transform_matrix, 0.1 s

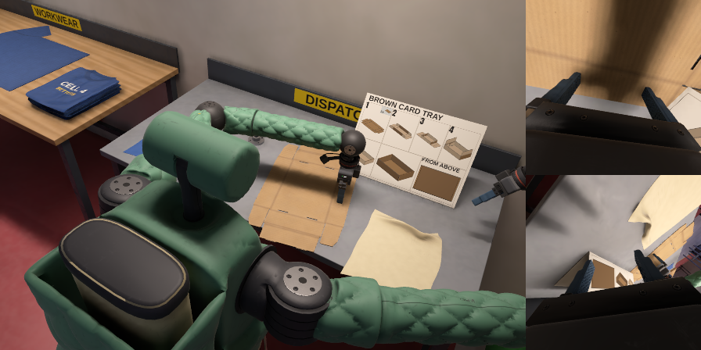R 827 -503 131, -15 56 -82, -89 29 35, 72. L 745 -79 16, 0 0 -100, 97 25 0, 110. Base. Camera -366 -439 1054, 64 41 -65, 55 -83 2
right matrix: -0.434 -0.889 -0.146 0.827 -0.780 0.289 0.555 -0.503 -0.452 0.355 -0.819 0.131; gripper: 0.072
left matrix: -0.249 0.968 0.003 0.745 0.968 0.249 0.001 -0.079 0.000 0.003 -1.000 0.016; gripper: 0.110
base: 0.000 0.000 0.000

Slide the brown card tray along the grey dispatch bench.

right matrix: -0.433 -0.883 -0.180 0.852 -0.722 0.220 0.655 -0.496 -0.539 0.414 -0.733 0.113; gripper: 0.068
left matrix: -0.250 0.968 -0.004 0.744 0.968 0.250 0.004 -0.079 0.004 -0.003 -1.000 0.007
